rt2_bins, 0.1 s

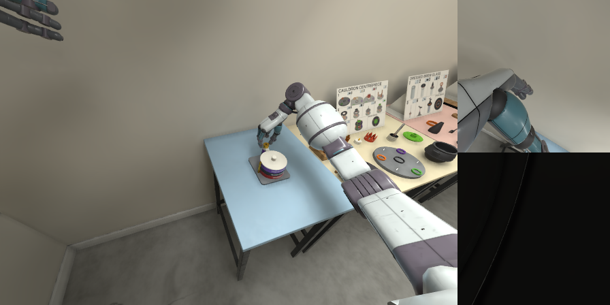R 748 -281 971, 0 0 -100, -14 99 0, 16, tips 17 35 154, 27 87 155, 8 55 87. L 657 308 1470, 40 -79 -46, -76 -57 32, 119, tips 21 14 152, 30 -130 154, 6 -130 154. Base. Camera 152 -11 1516, 71 -10 -70, -13 -99 0

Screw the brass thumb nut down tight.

0 128 128 128 128 128 128 244 125 131 128 131 125 128 128 128 128 128 128 128 128 128 128 0 128 128 128 128 128 128 128 128 128 128 128 128
